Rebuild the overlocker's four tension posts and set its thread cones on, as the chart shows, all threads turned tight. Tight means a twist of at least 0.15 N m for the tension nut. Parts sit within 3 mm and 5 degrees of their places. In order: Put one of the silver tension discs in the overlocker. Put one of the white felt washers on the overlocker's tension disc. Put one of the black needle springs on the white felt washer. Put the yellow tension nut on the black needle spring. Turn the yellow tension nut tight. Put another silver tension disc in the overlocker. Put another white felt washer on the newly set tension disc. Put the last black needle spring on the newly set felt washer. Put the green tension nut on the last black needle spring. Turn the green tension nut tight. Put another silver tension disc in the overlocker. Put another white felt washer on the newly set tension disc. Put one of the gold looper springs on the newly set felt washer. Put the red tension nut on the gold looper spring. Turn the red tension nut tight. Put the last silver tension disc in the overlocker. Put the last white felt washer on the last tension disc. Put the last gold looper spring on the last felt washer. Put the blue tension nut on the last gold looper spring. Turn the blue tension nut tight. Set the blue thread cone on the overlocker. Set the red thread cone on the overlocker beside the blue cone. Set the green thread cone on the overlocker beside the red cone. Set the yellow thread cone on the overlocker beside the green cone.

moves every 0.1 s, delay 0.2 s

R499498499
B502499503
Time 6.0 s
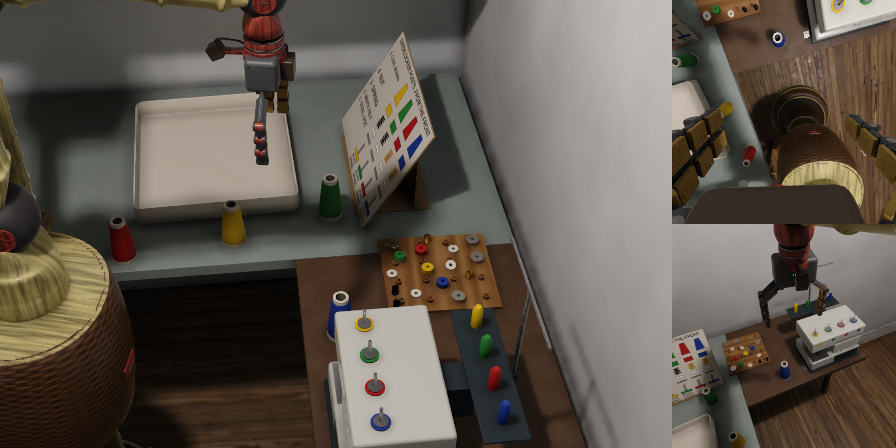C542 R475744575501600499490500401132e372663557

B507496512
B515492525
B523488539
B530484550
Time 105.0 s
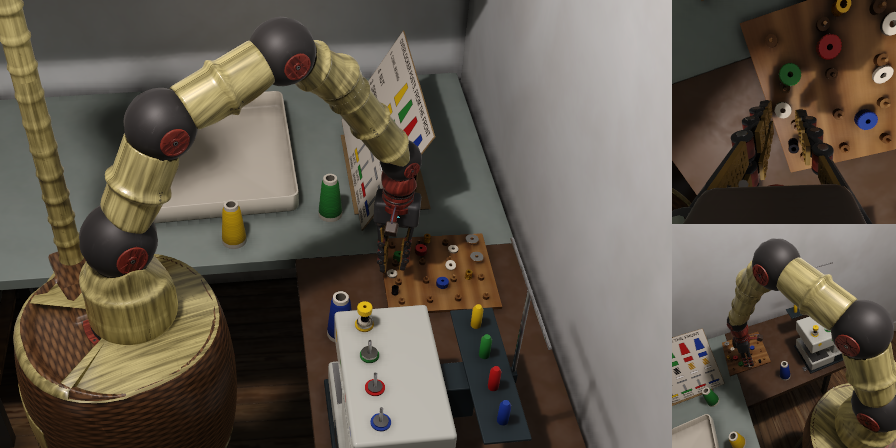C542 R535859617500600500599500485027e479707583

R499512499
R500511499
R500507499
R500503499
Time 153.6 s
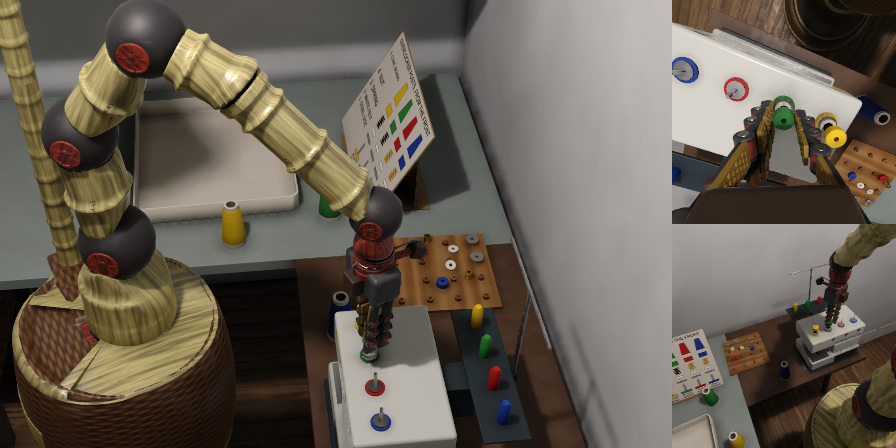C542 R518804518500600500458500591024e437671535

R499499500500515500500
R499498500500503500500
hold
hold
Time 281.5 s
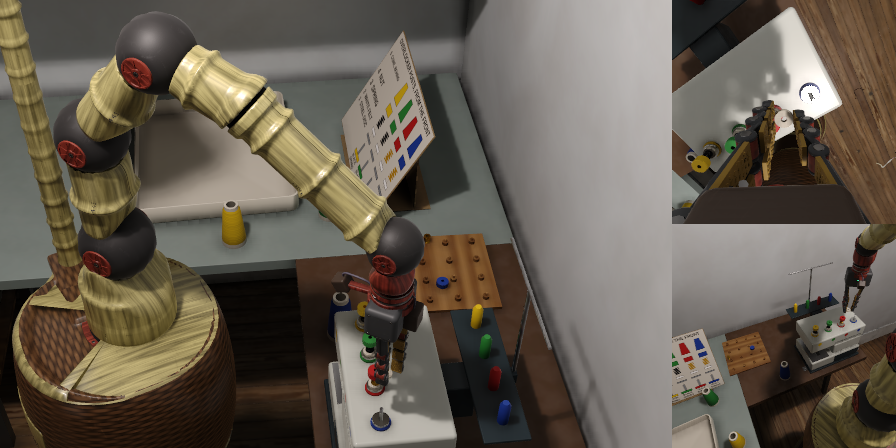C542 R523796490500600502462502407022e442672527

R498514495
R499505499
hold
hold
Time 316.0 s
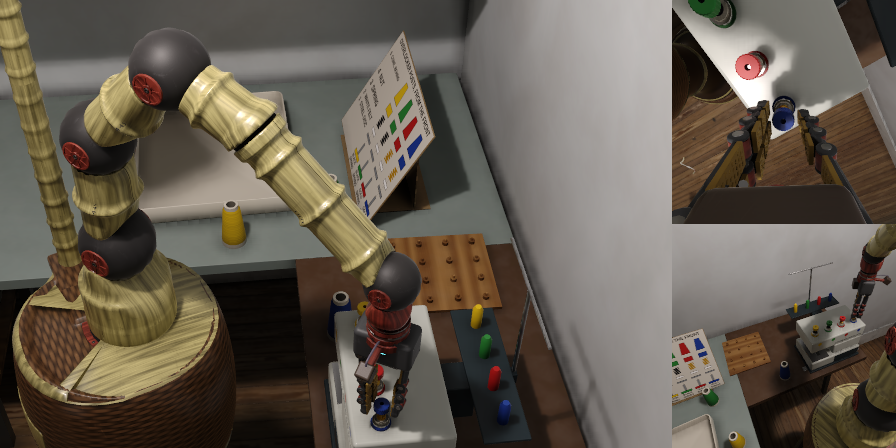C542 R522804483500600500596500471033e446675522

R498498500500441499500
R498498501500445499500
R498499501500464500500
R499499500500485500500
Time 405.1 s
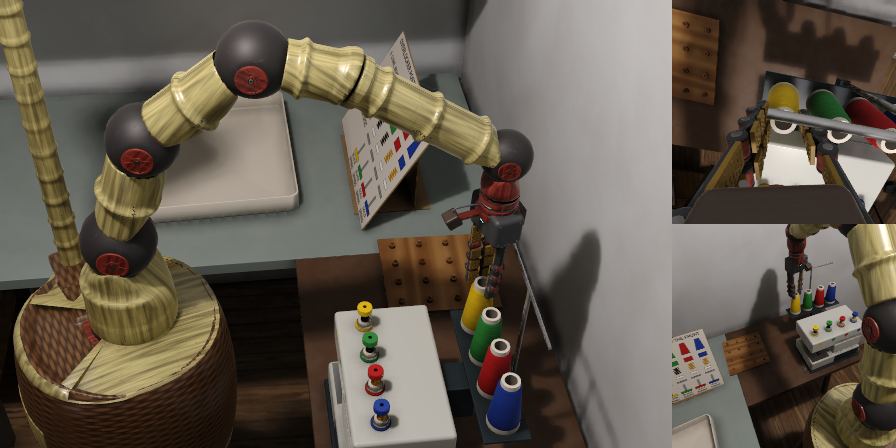C542 R568795541500600500535500406034e472683541

R499499500500500500515
hold
hold
R498499501
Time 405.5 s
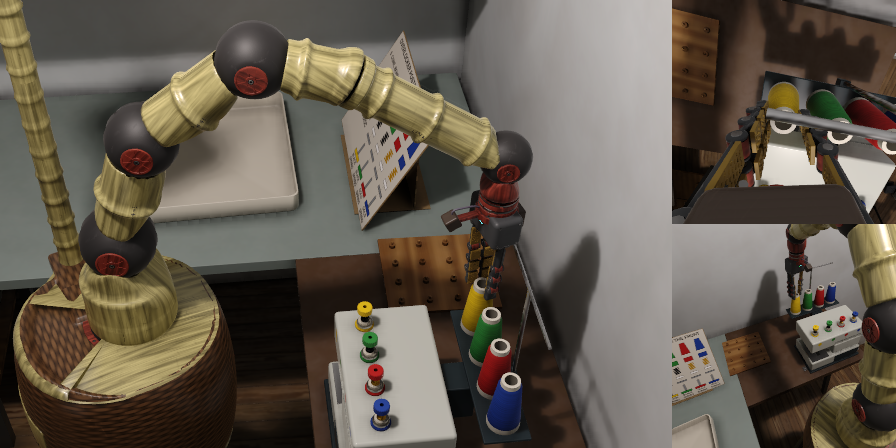C542 R568795541500600500535500406034e472683540

hold
hold
hold
hold
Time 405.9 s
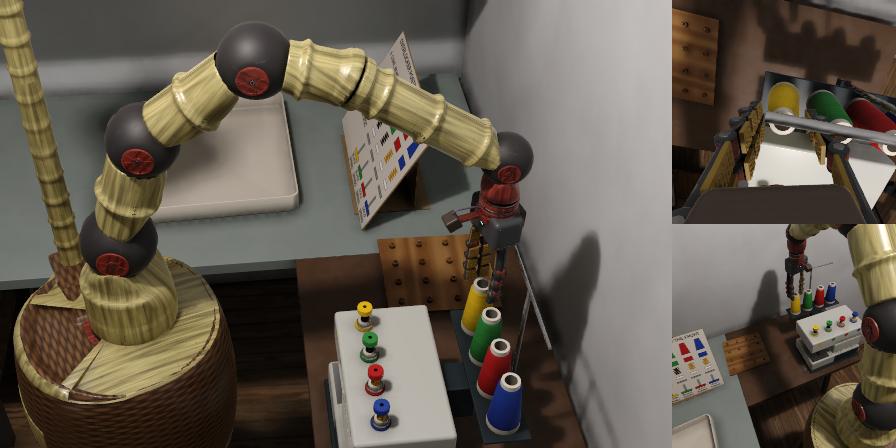C542 R568796541500600500535501406050e472683540

R499498500
hold
R498497500
R497497500
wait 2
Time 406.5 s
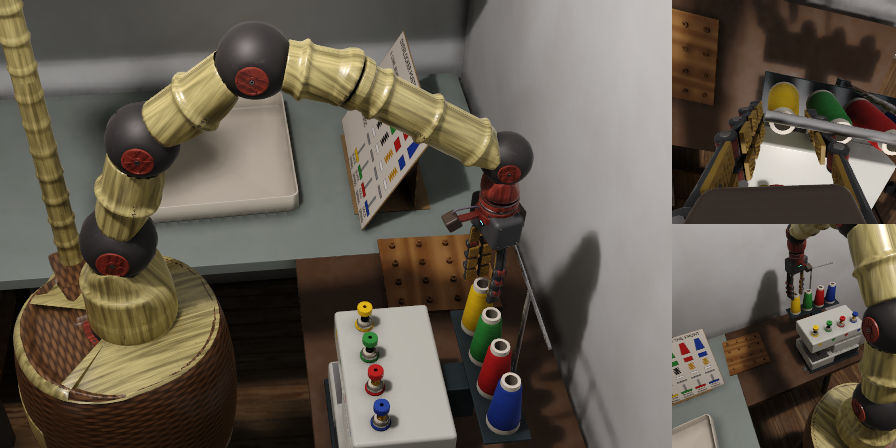C542 R568795540500600500535500406050e472683540

hold
R499485500
R496471500
R480466498
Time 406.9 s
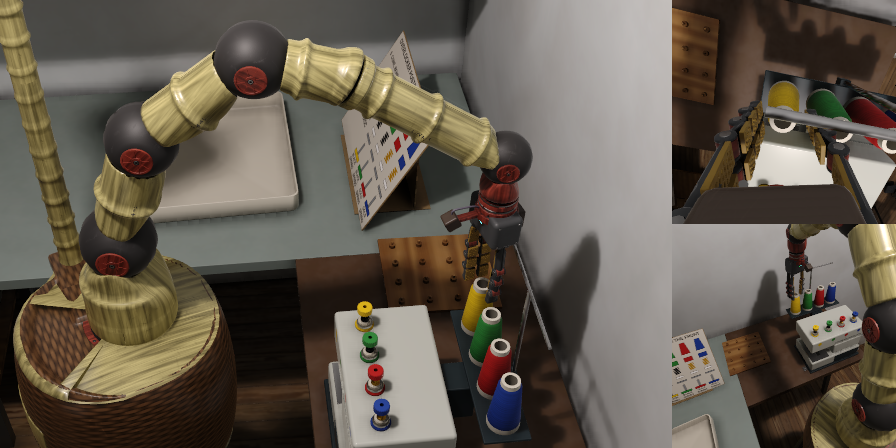C542 R568795540500600500535500406050e472683540

R459475496
R446482492
R442485489500500500540
R445484483500500501540
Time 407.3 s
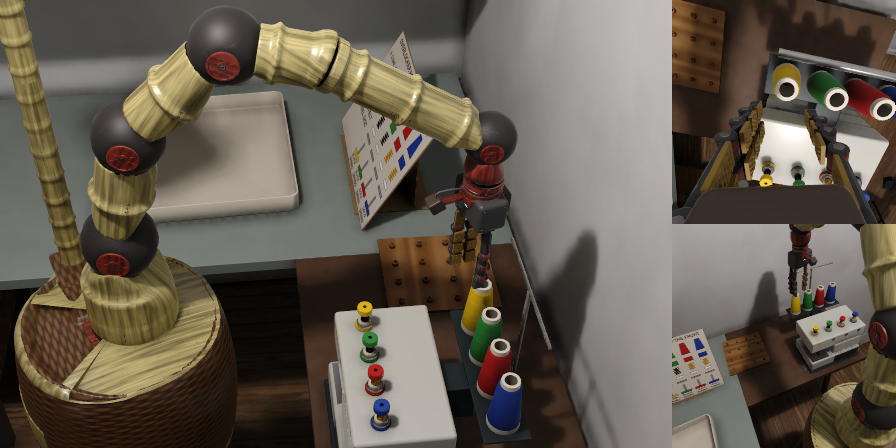C542 R558784539500600500535500406050e462677540

R449480477500500501540
R453476473500500501540
R456474472500500501540
R463477476499500501540
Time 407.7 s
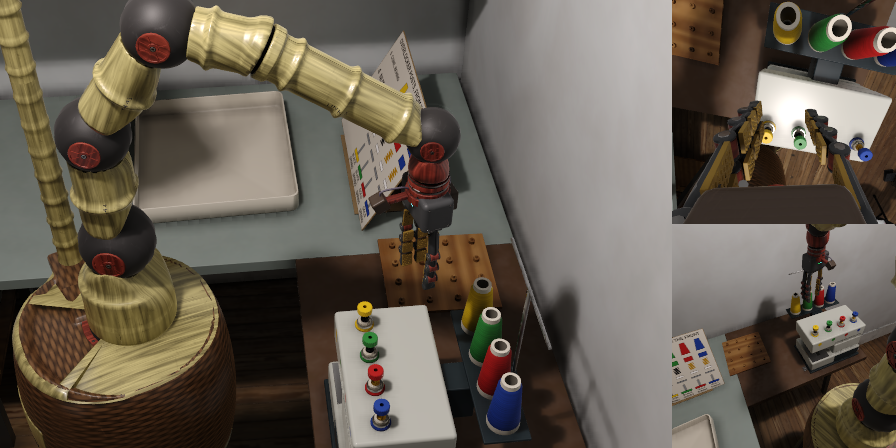C542 R536778531501600501535500406053e442669539

R471482481499500501540
R484490490499500501540
R494495496500500501540
R500499499500500501540
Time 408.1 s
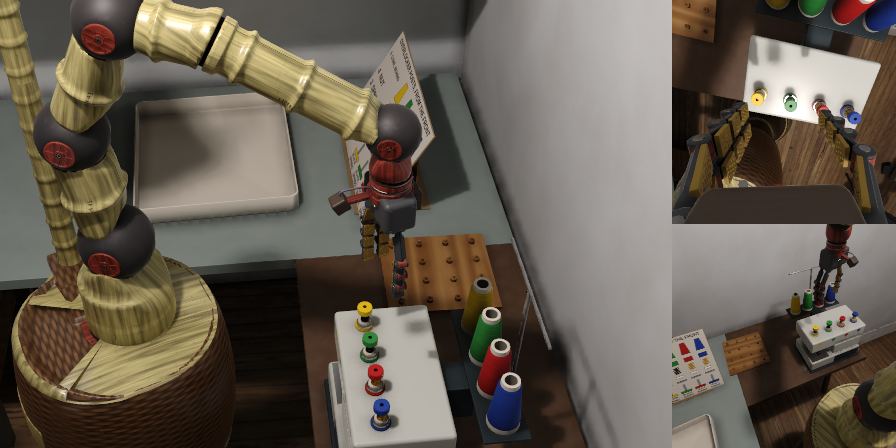C542 R523769522501600500535500406086e426665538

R500499499500500501533
hold
hold
hold
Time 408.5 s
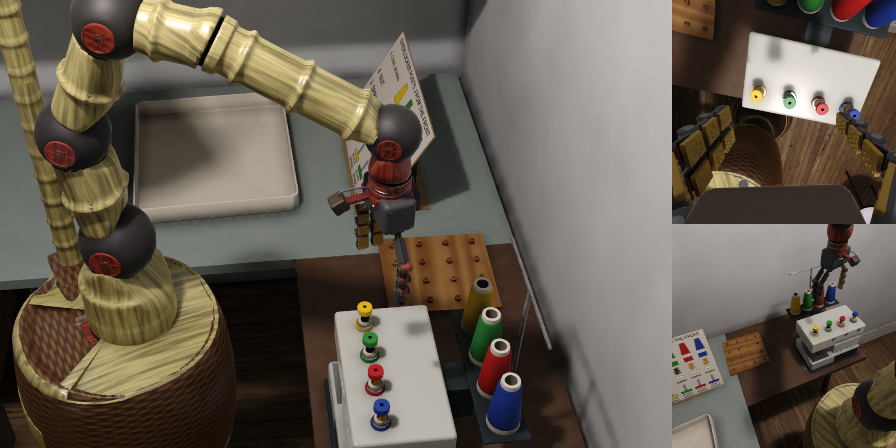C542 R523769522500600500535500406121e425665538

hold
hold
hold
hold
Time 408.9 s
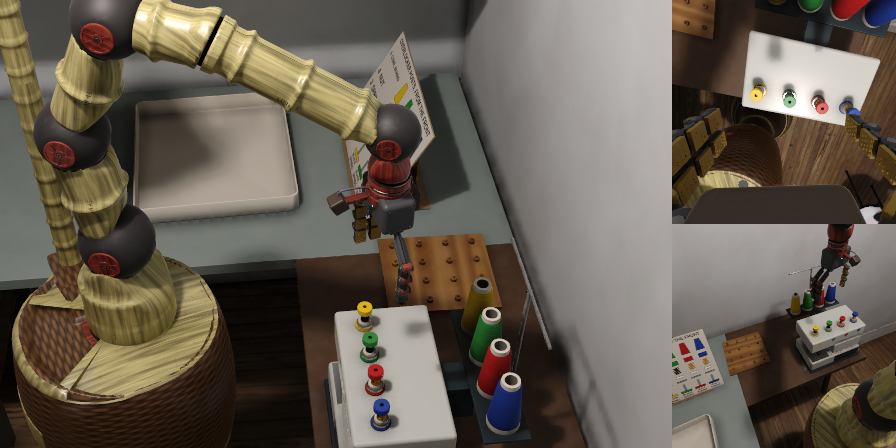C542 R522769522500600500535500406132e425665538

hold
hold
hold
hold
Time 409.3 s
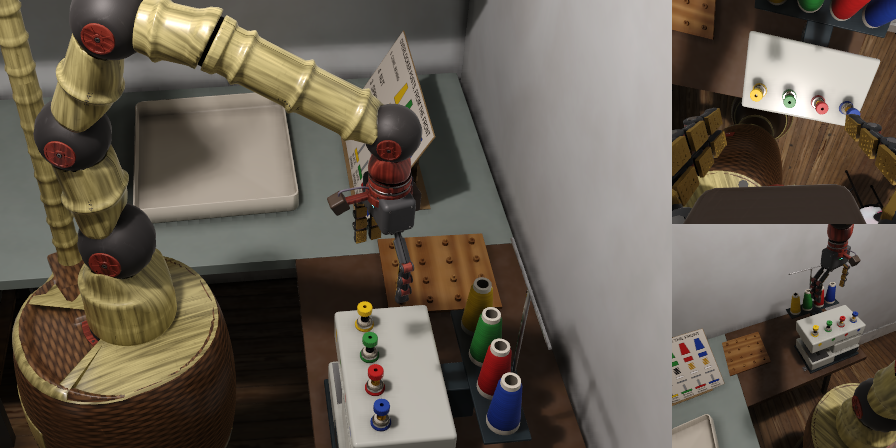C542 R523769522500600500535500406132e425665538

hold
hold
hold
hold
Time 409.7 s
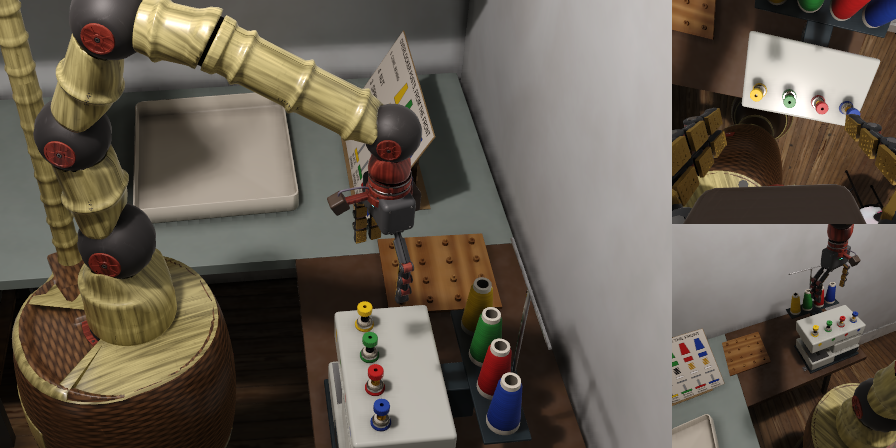C542 R522769522500600500535500406132e425665538

done
